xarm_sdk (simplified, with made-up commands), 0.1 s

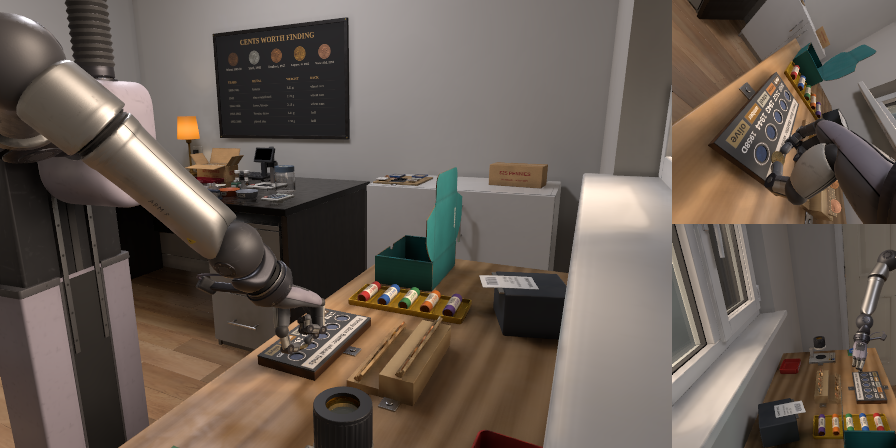R 481 -96 793, 15 -3 -99, 33 94 2, 7, tips 15 25 91, 15 52 92, 5 38 54, -9 36 48. Base. Camera 750 -662 1130, -35 91 -23, 94 35 -2
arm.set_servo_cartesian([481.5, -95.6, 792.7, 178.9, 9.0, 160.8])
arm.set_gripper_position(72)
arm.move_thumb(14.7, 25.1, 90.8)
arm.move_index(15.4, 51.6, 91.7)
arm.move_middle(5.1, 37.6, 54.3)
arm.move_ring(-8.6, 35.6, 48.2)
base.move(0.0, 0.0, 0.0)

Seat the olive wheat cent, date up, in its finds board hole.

arm.set_servo_cartesian([471.9, -93.3, 781.8, 179.6, 0.6, 158.3])
arm.set_gripper_position(0)
arm.move_thumb(15.3, 29.2, 89.3)
arm.move_index(15.1, 48.7, 89.8)
arm.move_middle(5.2, 37.7, 54.3)
arm.move_ring(-8.6, 35.6, 48.1)
base.move(0.1, 0.2, 0.0)
